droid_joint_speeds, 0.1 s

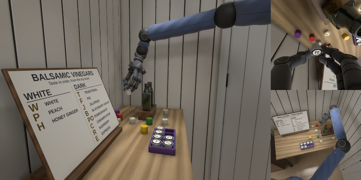R joints 103 26 -115 57 -61 46 -39, 1007 -167 1021, -5 50 -86, -98 13 13, 27, tips 0 -25 176, 15 28 178, -15 21 176. Torso joints 695. Base. Camera 336 425 1145, 71 -69 -15, -70 -72 0

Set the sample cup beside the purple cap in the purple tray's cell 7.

[-0.13, 0.36, 0.50, 0.90, 0.13, -0.63, 0.78, 0.92, 0.000, 0.000, 0.000, 0.000, 0.000, 0.000, 0.000, 0.000, 0.000, 0.001, 0.001, 0.001, 0.01]
